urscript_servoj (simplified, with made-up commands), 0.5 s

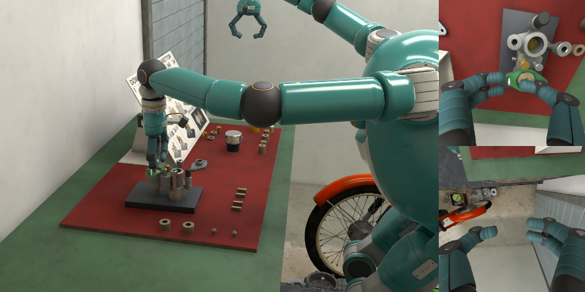R joints 111 85 -60 57 90 -112 -2, 540 -526 297, 1 0 -100, 100 1 1, 42, tips 0 -30 129, 12 29 130, -12 29 130. L joints 103 46 -62 54 -98 95 125, 660 221 98, -2 1 -100, -11 99 1, 21, tips 0 20 129, 12 -19 130, -12 -19 130. Torso joints 394. Base. Camera 303 1259 610, 17 -91 -39, -98 -19 2
right: servoj([1.9411, 1.4853, -1.0520, 0.9914, 1.5739, -1.9612, -0.0264])
right: rq_move(169)
right: set_thumb([0.000, -0.030, 0.129])
right: set_index([0.012, 0.029, 0.130])
right: set_middle([-0.012, 0.029, 0.130])
left: servoj([1.7906, 0.8013, -1.0785, 0.9355, -1.7109, 1.6595, 2.1893])
left: rq_move(212)
left: set_thumb([0.000, 0.020, 0.129])
left: set_index([0.012, -0.019, 0.130])
left: set_middle([-0.012, -0.019, 0.130])
set_torso([0.394])
set_base([0.000, 0.000, 0.0000])

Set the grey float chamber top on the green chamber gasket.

right: rq_move(170)
left: servoj([1.8283, 0.8443, -1.0649, 1.0249, -1.6815, 1.7163, 2.0584])
left: set_thumb([0.000, 0.019, 0.130])
left: set_index([0.012, -0.018, 0.131])
left: set_middle([-0.012, -0.018, 0.131])
